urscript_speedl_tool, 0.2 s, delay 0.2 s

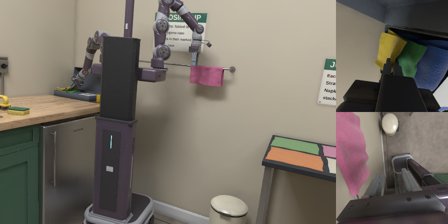R 177 -3 1842, 0 100 0, -28 0 -96, 53. L -810 286 2341, -65 69 31, 62 72 -30, 9. Base. Camera 1270, 2 18 98, 100 -9 0

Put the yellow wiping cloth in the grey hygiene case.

speedl(in_tool([0.000, 0.000, 0.000, 0.00, 0.00, 0.00]), a=5) # right
rq_move(111) # right
speedl(in_tool([-0.001, 0.059, -0.032, 0.00, 0.00, 0.00]), a=5) # left
rq_move(240) # left
set_base([0.000, 0.000, 0.00])
